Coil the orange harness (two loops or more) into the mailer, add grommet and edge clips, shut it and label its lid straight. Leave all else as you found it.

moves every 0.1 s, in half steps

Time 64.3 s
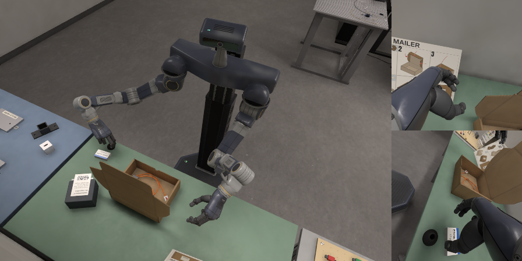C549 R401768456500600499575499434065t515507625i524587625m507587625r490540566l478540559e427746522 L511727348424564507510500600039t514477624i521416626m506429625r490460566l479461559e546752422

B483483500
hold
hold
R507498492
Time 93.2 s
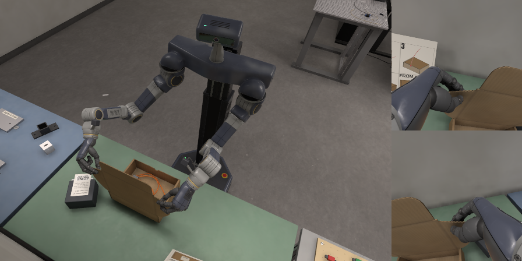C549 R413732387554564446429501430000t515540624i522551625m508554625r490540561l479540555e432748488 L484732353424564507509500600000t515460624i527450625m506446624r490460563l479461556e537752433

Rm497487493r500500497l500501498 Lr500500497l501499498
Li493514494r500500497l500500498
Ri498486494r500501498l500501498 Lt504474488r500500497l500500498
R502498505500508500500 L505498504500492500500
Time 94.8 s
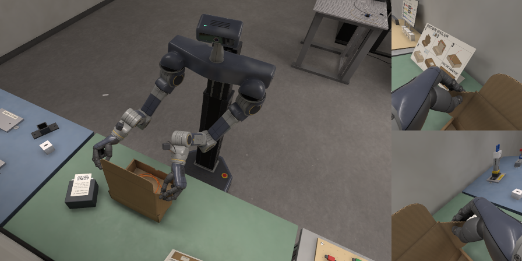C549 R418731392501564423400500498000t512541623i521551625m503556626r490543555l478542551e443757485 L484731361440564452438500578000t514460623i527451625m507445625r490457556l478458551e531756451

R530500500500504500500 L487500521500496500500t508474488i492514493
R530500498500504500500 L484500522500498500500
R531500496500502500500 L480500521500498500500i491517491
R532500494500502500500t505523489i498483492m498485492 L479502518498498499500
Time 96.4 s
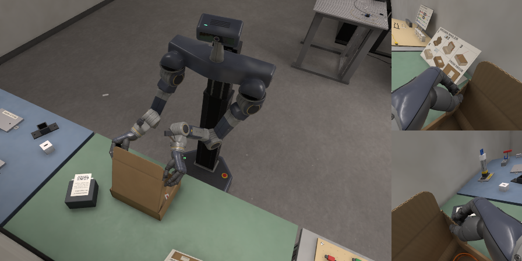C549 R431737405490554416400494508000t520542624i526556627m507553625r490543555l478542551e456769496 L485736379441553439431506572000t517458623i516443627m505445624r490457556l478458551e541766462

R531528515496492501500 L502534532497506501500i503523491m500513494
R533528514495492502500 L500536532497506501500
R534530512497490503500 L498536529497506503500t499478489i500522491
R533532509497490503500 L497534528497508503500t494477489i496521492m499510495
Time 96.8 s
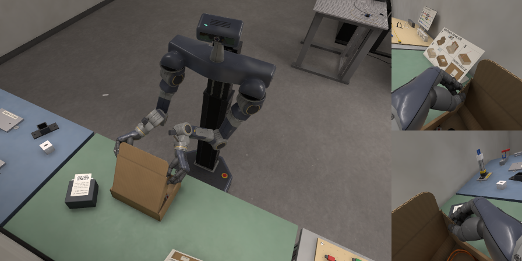C549 R433742410489549414401493508000t522541624i529556627m507552624r490543555l478542551e466774506 L489742384441549436430508571000t525459623i530444627m506450623r490457556l478458551e550771465

R533534509497492503500 L492532531497508503500t491476488i492519492m499507496
R531538508497492503500 L489532532495510502500t494475488i489519492m500507496
R529540508497490501500 L490536530494510500500
R529538508497490501500 L493536527494508500500
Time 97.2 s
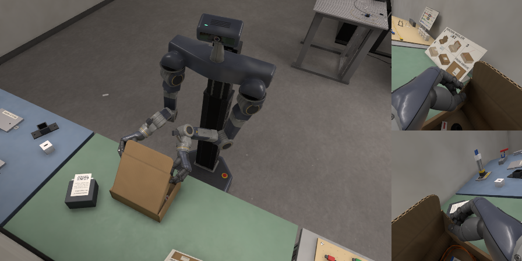C549 R436747414488544411401491509000t522541624i530556627m507551624r490543555l478542551e479777517 L491748388440544434430510571000t525459623i531443627m506450623r490457556l478458551e559774468

R528540505497492503500 L488534528495510502500
R527542503497492503500 L489534526496510501500
R523542501497492501500 L488534523496510501500
R522540499498492499500 L487534521496508501500
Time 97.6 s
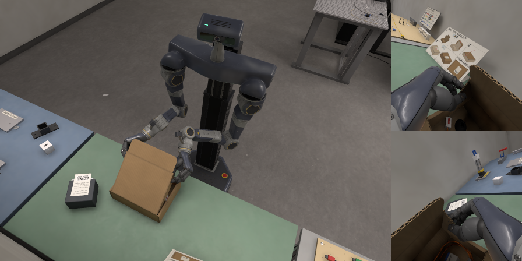C549 R438754418487539409401489509000t522541624i530557627m507551624r490543555l478542551e494776525 L493754391438539432430511570000t525459624i532443627m507450623r490457556l478458551e567776470

R520538498499492502500 L487532519496508499500
R520538498499492502500e547488518 L490532518496510499500
R518538498499492502500 L490532518498510499500
R518538498499492502500 L490532516498508499500
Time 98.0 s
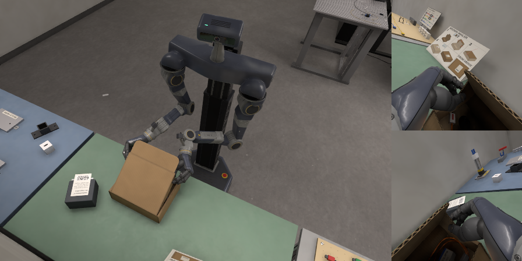C549 R438760420487536408401487509000t522540624i530556627m507551624r490543555l478542551e504773529 L494760393437536431430512570000t524459624i531443627m507450623r490457556l478458551e573777471

R516538497499494502500 L489534513496508499500
R514540496497494501500t498527487i490481492 L489534513496508499500
R512538496497494501500 L490534511498506499500
R513532494 L490528511498506499500
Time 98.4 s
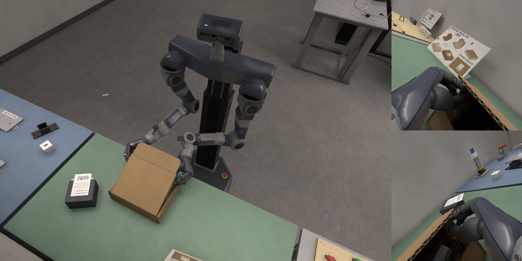C549 R438766421487532406401486509000t521540624i531556627m507551624r490543555l478542551e511771531 L494766394436532430430514570000t523460624i531443627m507450623r490457556l478458551e578777471

R513522492502494501500 L489518509
R513512492
Lt498474488i489519493
hold
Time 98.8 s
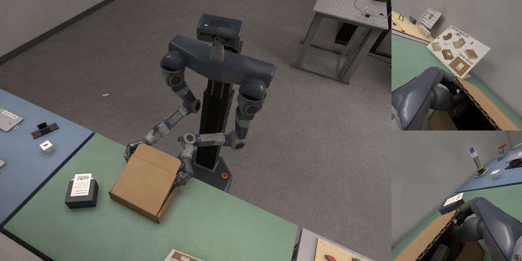C549 R439767421487532406401486509000t521540624i531556627m507551624r490543555l478542551e513770531 L494767395436531430430514570000t523459624i527442627m507450623r490457556l478458551e579777471

Rt499515494i493489496m499495497 Lt499485494i495511497m499504498
Rt500502500i499500500m500499500 Lt500499500i503503499m500501500
Rt500499500i501502500m500501500 Lt500503500i505500499m500498500
Rt500498500i501502500m500503500 Lt499504500i504498499m501496500
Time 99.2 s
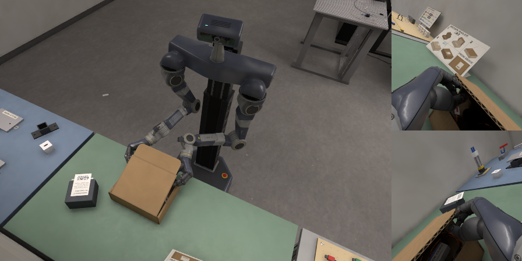C549 R439767420488533406401486508003t521539625i532560627m507553625r490543555l478542551e513770531 L493768395435532431431514571002t524461624i531438628m506449623r490457556l478458551e578777471

Rt500496499i500502499m500504499 Lt498504500i502499499m501495500
Rt499493500i498505499m500507500r500499502l500499501 Lt497507500i500493499m500492501r500501502l500501501
Rt496492500i496508498m500511500r500498504l500498504 L497500503501502498500t495507501i496495498m500490502r500502504l501502503
Rt495494501i493504498m499510501r500498507l501497504 Lt495506500i493499497m500491502l501503504
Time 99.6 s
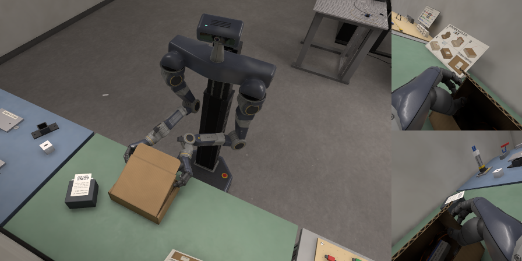C549 R440768420489533406401486507019t519532624i529568626m507563624r490542559l478540553e512770531 L493767395435533431432515572018t519468624i529431626m507438625r490459559l479460553e578777471

Rt496497500i493500498m499505501r500500505l501499505 L499502502t495503500i492503497m499494501r500501506l500501505
Ri494496499m500500501r500500502 Li495504500
Ri498496500m500498500r500500502l500500503 Li498504500m499499500r500500504l501501502
Rt499499500r500500502 Li499504500m500501500l501500502
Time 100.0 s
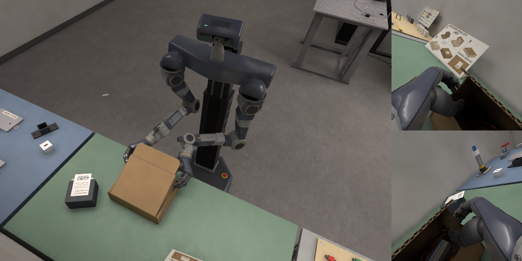C549 R440768420489533406401486507021t516530624i523567625m506565625r490541563l478539558e512770531 L493768395435533432432515572021t516470624i523434625m506434625r490459564l479461558e579777471

Ri501497500m500499500r500500502l500500502 Li499504500r500500502
Rr500500502
Ri500496500 Li500504499l500500501
R503494516t500492500i500506500m500508500r500499501 L510494514t499507500i500497499m500493500
R507480547t500483500i500516500m500517500e519482538 L531482534i500495499
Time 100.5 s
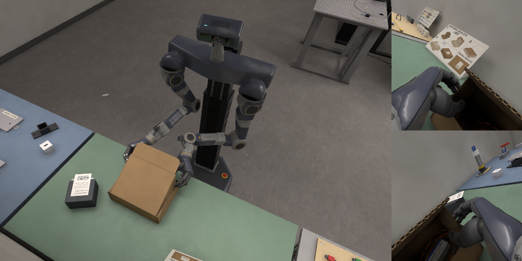C549 R440767422489534406401486507030t515525625i524569626m506569625r490541566l478539559e513770532 L494767397435533432432515572026t515474624i523433625m506432625r490459566l479461559e579777471

R494462555508504503500t500477500i500526499m500523500e490492543 L545468554496504492500i500494500
R465448528526512505500t500475500i500525500m500524500 L541454565488512479500i501497500
R441444493539514505500m500516500 L528448567483520469500
R435454461544506507500i500506500 L510446563479524461500
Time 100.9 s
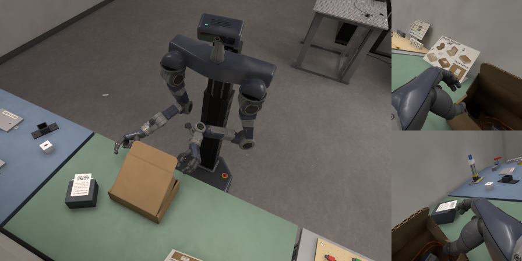C549 R431757426481551416402481510084t515497625i524598626m507596626r490540566l478539559e501774531 L502757412434539436445532577033t515477624i524429625m506429625r490459566l479461559e591776471

R435462442545498511500 L497444558476526458500
R428466431543486517500 L474430552474530453500
R423468429541470522500t500501500 L451412544471534450500
R414478441536458525500 L436406533470536452500
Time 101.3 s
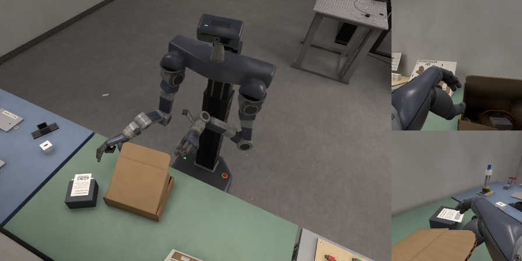C549 R416751411484573434407467486087t515495624i524598626m507597625r490540566l478539559e470775508 L494741422435551443481562576033t515477624i524429625m506428625r490459566l479461559e589776470

R410490454529450527500 L428410520468538453500
R413498464523446527500t499502500e414468492 L427414511465540454500
R423502472521446526500t496504500 L431418510464540458500e403492505
R441506474521444526500t493505501 L456444506475528474500
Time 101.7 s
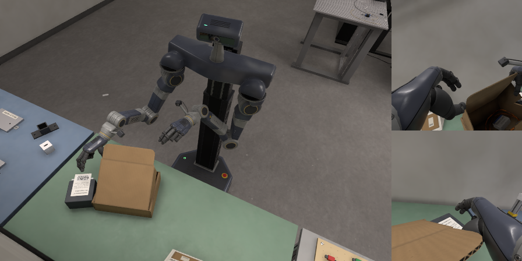C549 R399752403496582444429458444089t524493624i524598626m507597625r490540566l478539559e450768504 L479723425438558447523578558033t515477624i524429625m506428625r490459566l479461559e568776471

R460508474519444525500t490505501 L484478503490512492500
R478510471519446525500t487506501
R492512468521444526500 L503502499500500500500
R503516465521444526500t484507501
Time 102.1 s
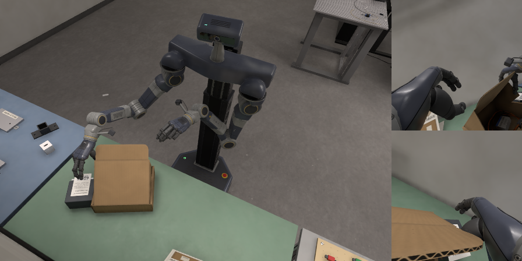C549 R397752397505590456467460414089t530494624i524598626m507597625r490540566l478539559e434756502 L478722425437558448526579556033t515477624i524429625m506428625r490459566l479461559e565776471

R512518464518442527500t480507501
R525522464516440527500t477507501
R536528464515440524500t474505500
R547534461515440524500t472502499
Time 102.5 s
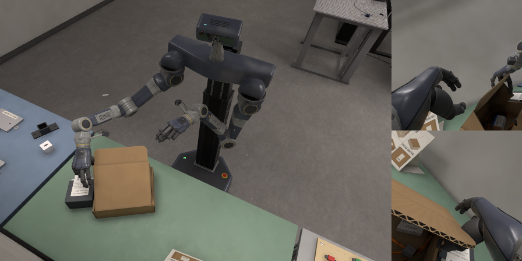C549 R402755390513595471514469406079t532503625i524598626m507597625r490540566l478539559e426743493 L477722425438558448526579556033t515477624i524429625m506428625r490459566l479461559e565776471

R553536461512440525500t469499498
R557540463511440523500t467495498
R558542465512442521500t466491497
R540534476508462520500t464488495
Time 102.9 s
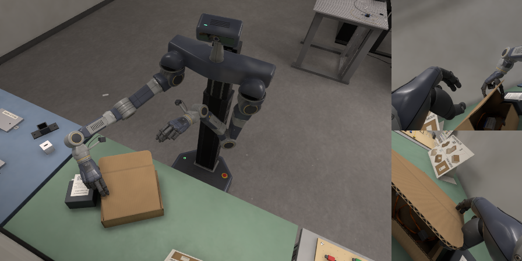C549 R415759383517597485556478420077t526508625i523601625m506599625r490540566l478539559e427729475 L478722425438558448526579556033t515477624i524429625m506428625r490459566l479461559e565776471

R516524491t463486493i500497500
R500522500501500515500t463485492
Rt497495499i501496501
Rt518500504m500499500
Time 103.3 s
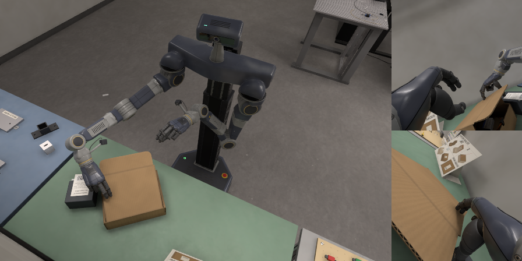C549 R415761382512598486559481422091t496492621i524599625m507598625r490540566l478539559e428728473 L478722425438558448526579556033t515477624i524429625m506428625r490459566l479461559e565776471

R499506502t521503505i500496501 L504498501
R499490497t514503503
R494470494501504503500t506502501
R475456487500512500500
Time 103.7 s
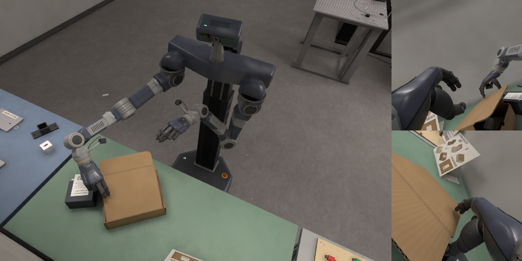C549 R414757381510598486558482420085t514496625i524595626m507597625r490540566l478539559e428726472 L478722425438558448526579556033t515477624i524429625m506428625r490459566l479461559e565776471

R453452484498522499500i500501500 L501500503
R440454496498530499500i500502500 L477502505497490501500
R438460515500532500500 L447506507497478501500
R438466546500530500500e469508553 L432508508497472501500
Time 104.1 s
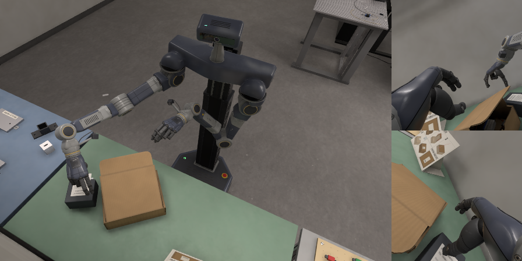C549 R400747381508598483539482410086t515496624i524597626m507597625r490540566l478539559e425719473 L470723425443557441520579557033t515477624i524429625m506428625r490459566l479461559e560774472

R442470571499530502500 L429508510496472501500
R449474586502528501500 L430508508495472502500
R455472588502528501500 L434508503495470502500
R459474588502530501500 L436508497497470503500
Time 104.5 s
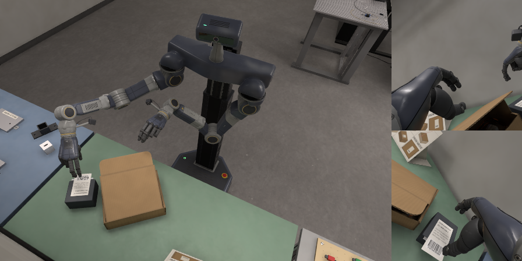C549 R388741400503598482518482403086t515496624i524597626m507597625r490540566l478539559e418726490 L455725425458554427506582557033t515477624i524429625m506428625r490459566l479461559e544768474

R463476589502532501500 L434508494497470501500
R473478592502536501500 L432508489496470501500
R482478595500538500500e498530580 L434510484496470501500
R490480590500536500500e503526573 L440510484497474501500
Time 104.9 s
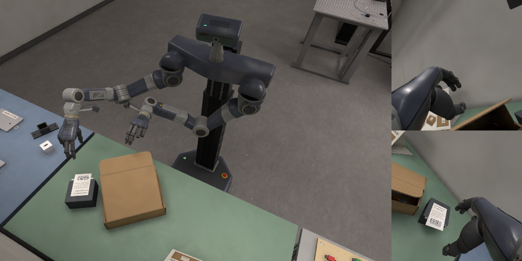C549 R381737420498598482490482402086t515496624i524597626m507597625r490540566l478539559e417733507 L440727422475551418491583555033t515477624i524429625m506428625r490459566l479461559e526755475

R497484577501534498500e506522557 L450508485497478501500
R501486566503532499500 L458506486497480501500
R503492541502520501500 L476504490
R503496516 L494502498500498500500
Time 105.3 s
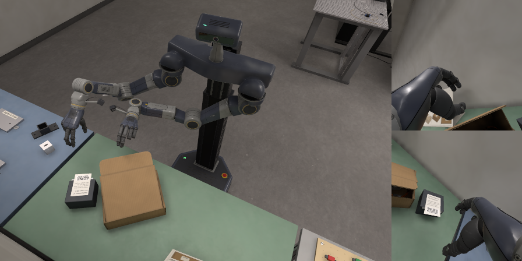C549 R380735432495598483472482406086t515496624i524597626m507597625r490540566l478539559e418737517 L432728419485550415484584552033t515477624i524429625m506428625r490459566l479461559e515740474

hold
hold
hold
hold
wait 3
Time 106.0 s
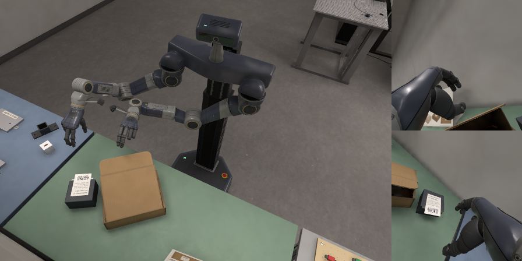C549 R381735432495599484472483405086t515496624i524597626m507597625r490540566l478539559e418737517 L432729419484550415485584552033t515477624i524429625m506428625r490459566l479461559e515740474

L501530511491500497500
L497560520481498494500
L497566514481498494500
L503554499484500497500
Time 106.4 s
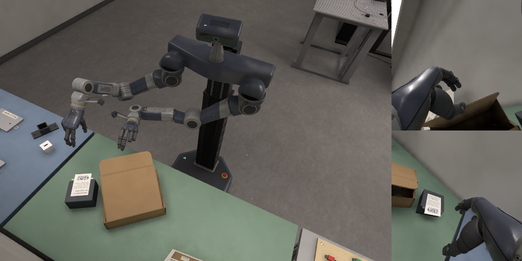C549 R381735432495599484472483405086t515496624i524597626m507597625r490540566l478539559e418737517 L432738422487541410487590543033t515477624i524429625m506428625r490459566l479461559e514739474

L510540478
L517528462498500499500
L521520452
L517520455
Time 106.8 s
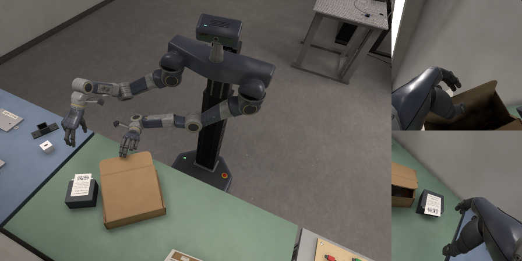C549 R381735432495599484472483405086t515496624i524597626m507597625r490540566l478539559e418737517 L434746414487538408488591539033t515477624i524429625m506428625r490459566l479461559e516743470

L512510472
L507502492
hold
hold
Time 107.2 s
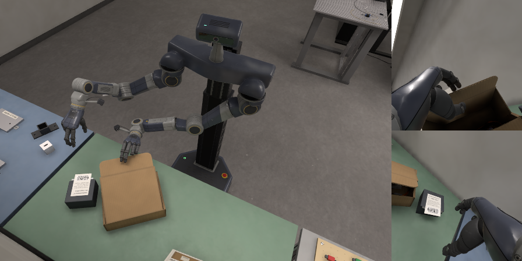C549 R380735432495599484472483405086t515496624i524597626m507597625r490540566l478539559e418737517 L435747411487538408488591539033t515477624i524429625m506428625r490459566l479461559e517744469

hold
hold
L504498499r500501501
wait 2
L504498499t500495500i500503500m500505500
Lr500499500
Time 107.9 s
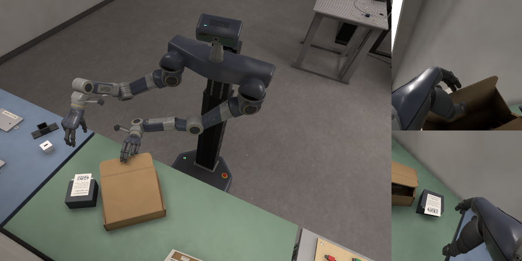C549 R381735432495599484472483405086t515496624i524597626m507597625r490540566l478539559e418737517 L435747411487538408488591539029t515475624i524430625m506431625r490460566l479461559e517744469

L504498499i500503500m500505500
Lt500496500i500503500m500505500
Li500503500m500505500
Lt500496500i500503500m500505500
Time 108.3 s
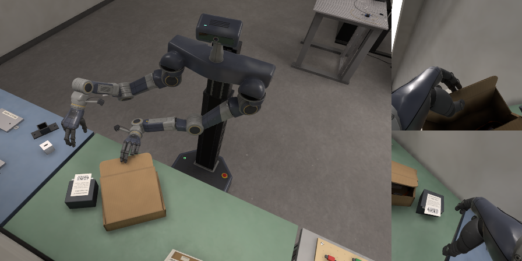C549 R381735432495599484472483405086t515496624i524597626m507597625r490540566l478539559e418737517 L435747411487538408488591539019t515470624i524434625m506438625r490460566l479461559e517744469

Lt500497500i500503500m500505500
Lt500497500i500503500m500505500
Lt500496500i500503500m500505500
Lt500496500i500503500m500500499
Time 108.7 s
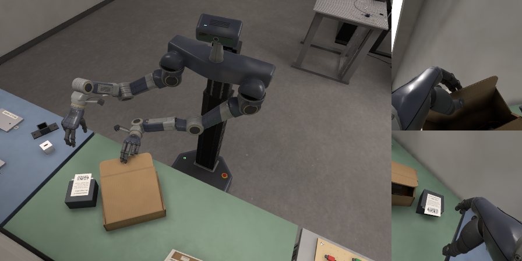C549 R381735432495599484472483405086t515496624i524597626m507597625r490540566l478539559e418737517 L435747411487538408488591539010t515466624i524438625m506442626r490460566l479461559e517744469

Lt500496500i500503500m500500499
Lt500496500i500504500
Lt500496500
Lt500496500i500504500
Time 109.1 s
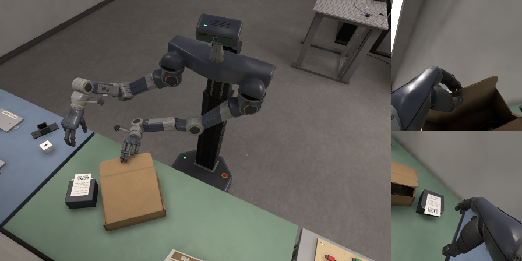C549 R381735432495599484472483405086t515496624i524597626m507597625r490540566l478539559e418737517 L435747411487538408488591539004t515461624i524442625m506441625r490459566l479461559e517744469

Lt500496500i500504500
Lt500498500i499501500m500501500
Lt501489496i498505498m500506498r500500498l500500499
Lt503478489i497511495m499511495r500500497l500500497
Lt504471484i497515493m499514492l501500497
